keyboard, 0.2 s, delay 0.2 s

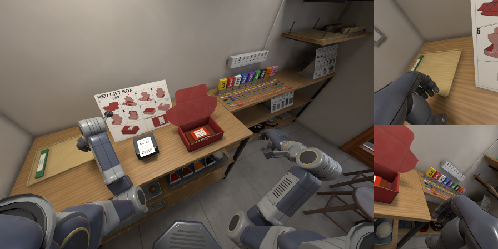R 349 472 334, 2 94 34, 6 -34 94, 36, tips 15 22 124, 21 72 125, 4 72 125, -12 72 122, -27 75 109. L -441 529 358, -1 100 8, 97 2 -24, 44, tips 15 -17 125, 21 -76 125, 4 -76 125, -13 -77 122, -27 -79 109. Base. Head 4 46. Camera 1473, 0 72 69, 100 0 0

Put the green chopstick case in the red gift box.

L> a51 f1 s9 q6 x1
